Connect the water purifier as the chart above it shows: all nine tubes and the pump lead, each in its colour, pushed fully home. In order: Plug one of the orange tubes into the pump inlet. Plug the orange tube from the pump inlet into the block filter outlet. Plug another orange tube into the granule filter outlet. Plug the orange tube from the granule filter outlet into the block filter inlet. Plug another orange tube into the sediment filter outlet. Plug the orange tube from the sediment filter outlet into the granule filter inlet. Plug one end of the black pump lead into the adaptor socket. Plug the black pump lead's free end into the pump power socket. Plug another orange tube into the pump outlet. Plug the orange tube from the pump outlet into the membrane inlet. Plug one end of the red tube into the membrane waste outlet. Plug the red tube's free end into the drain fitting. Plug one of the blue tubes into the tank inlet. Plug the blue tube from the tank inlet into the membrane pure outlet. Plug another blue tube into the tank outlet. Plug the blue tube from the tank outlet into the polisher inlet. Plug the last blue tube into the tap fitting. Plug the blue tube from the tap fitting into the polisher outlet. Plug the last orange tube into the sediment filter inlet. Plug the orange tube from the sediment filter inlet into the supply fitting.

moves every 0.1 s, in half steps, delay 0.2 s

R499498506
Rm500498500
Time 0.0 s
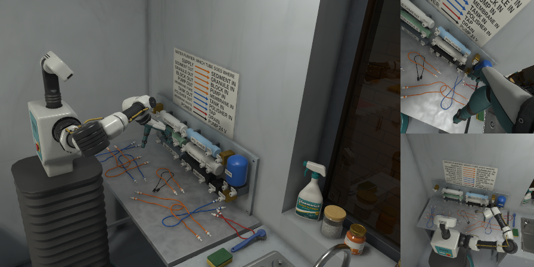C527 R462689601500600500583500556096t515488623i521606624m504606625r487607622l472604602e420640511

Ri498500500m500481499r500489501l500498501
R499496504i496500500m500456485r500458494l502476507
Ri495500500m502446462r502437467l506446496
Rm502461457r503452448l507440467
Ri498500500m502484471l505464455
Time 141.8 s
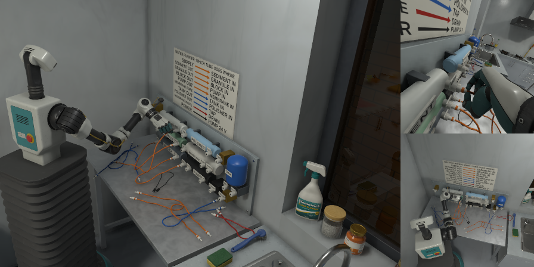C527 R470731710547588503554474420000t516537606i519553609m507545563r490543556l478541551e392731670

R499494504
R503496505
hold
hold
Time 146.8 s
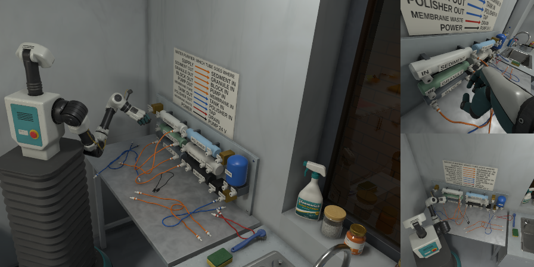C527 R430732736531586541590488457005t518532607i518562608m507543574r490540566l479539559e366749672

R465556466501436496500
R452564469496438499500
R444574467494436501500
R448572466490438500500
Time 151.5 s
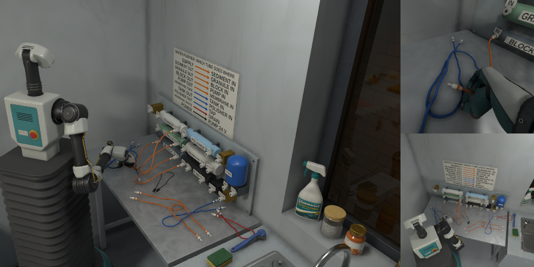C527 R398792715465590524557500582006t518532606i518562608m507543574r490540566l479539559e376751607

hold
R495500503
hold
hold
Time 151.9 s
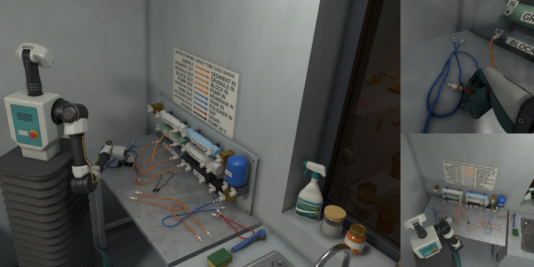C527 R397792716465590524557500582005t518532606i518562608m507543574r490540566l479539559e374752608

Rt500505500i500495500
Rt500504500
Ri501495500
Rt500502500i501495500
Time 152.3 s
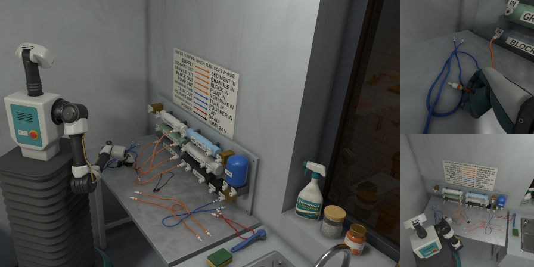C527 R397792716465590524557500582000t518535606i518558608m507543574r490540566l479539559e374752608

Ri501495500
R500498502t499502500i500495500
Rt499503500i500495499
Rt499501499i500499499
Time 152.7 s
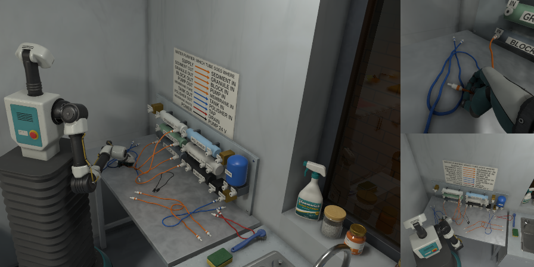C527 R397792716465590524557500582000t518536607i519554609m507543574r490540566l479539559e374751608

Rt500504497i501494497r500500499
Rt501509495i502490494m500500497r500500497l500500498
Rt501512493i503488492
R498492502m500500497r500500497l501500497
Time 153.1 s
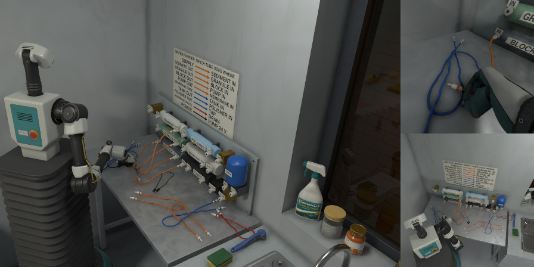C527 R397792716465590524557500582000t518536607i519553608m507543573r490540565l479539559e374751608

R498484502i502489493m500500497r500500497
R500476502m500500497r500500497l501501498
R500472502m500500497r500500497l500500498
R498470502m500500497r500500497l500500498
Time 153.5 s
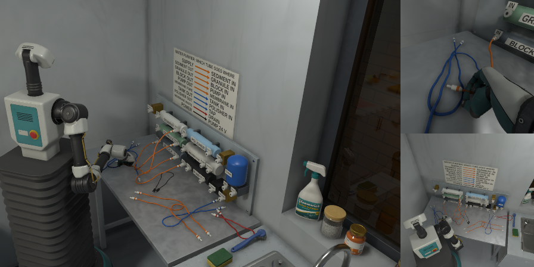C527 R397789716465590524557500582000t518536606i519553608m507543569r490540561l479539556e375751608

R498470502m500500497l500500498
R498478502m500500497r500501498l500501498
R498484502m500501498l500501498
Rm500501498r500501498
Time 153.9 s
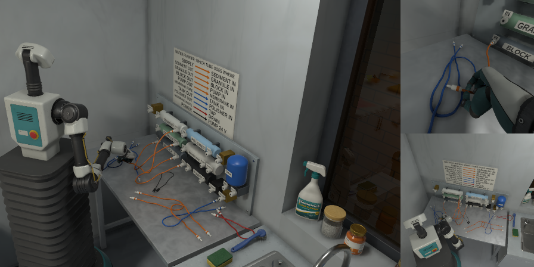C527 R397784716465591524557500582000t518536606i519553608m507543565r490540558l479540553e377751608

Rr499501499l500501499
R500498502m500501499r499501499
Rr499502499l500501499
hold
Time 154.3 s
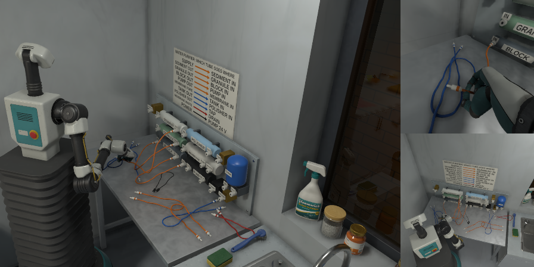C527 R397783716465590524557500582000t518536606i519553608m507545563r490541557l478541551e377751608

R498494502500502500500
R497474503502502500500
R499448506506504501500
R504418511508512510500
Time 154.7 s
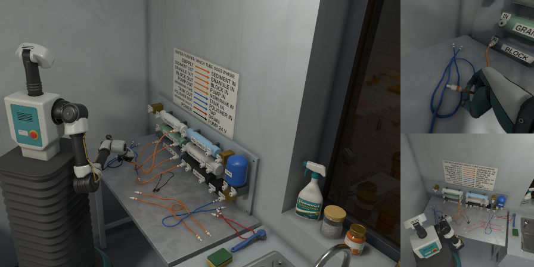C527 R397781716465590525558499582000t518536606i519553608m507545562r490543556l478542551e378751608

R508400518510524519500
R514404528508536528500
R519422535506542538500
R520442539503546542500
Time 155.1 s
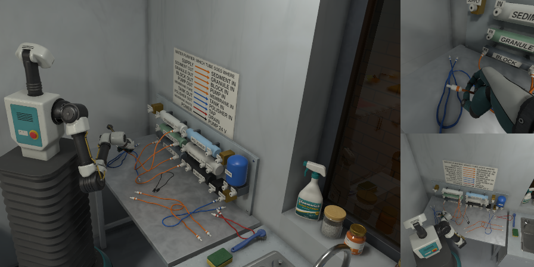C527 R399763720459583537570502571000t518536606i519553608m507545562r490543556l478542551e387749609

R520458539501548543500
R519470535501546543500
R519476535501546543500
R521482533501548543500
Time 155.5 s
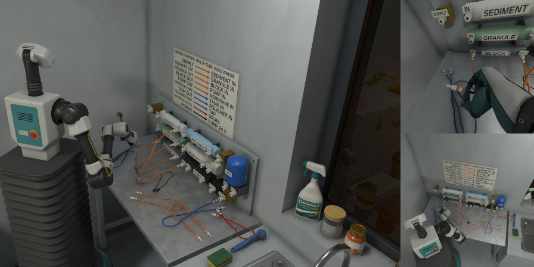C527 R403752728451568554586527544000t518536606i519553608m507545562r490543556l478542551e393750619

R521486533499546541500
R521490535499548543500
R521494535499548543500
R521498533497546540500
